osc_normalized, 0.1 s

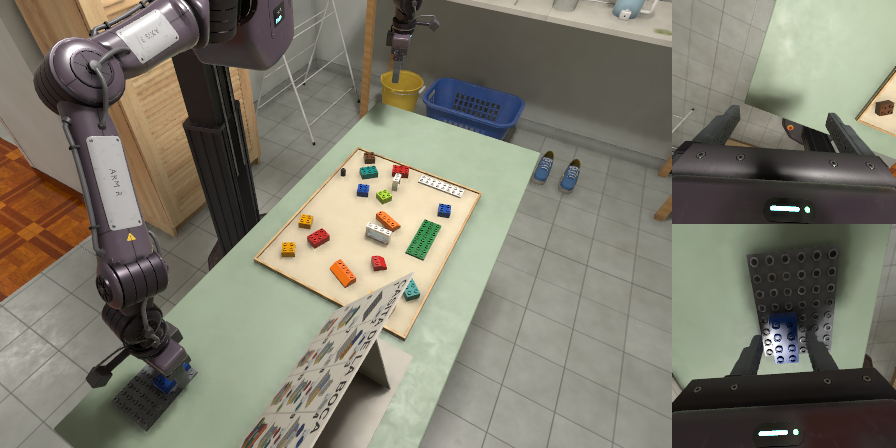R 111 -721 28, 0 0 -100, -95 33 0, 54. L 403 279 178, 0 0 -100, 0 -100 0, 110. Base. Camera 478 -962 795, -14 66 -74, 97 22 1

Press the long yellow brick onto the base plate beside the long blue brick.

[0.064, 0.045, 0.053, 0.002, 0.001, 0.027, 0.03, 0.000, 0.000, 0.000, 0.000, 0.000, 0.000, -1.00, 0.000, 0.000, 0.000]
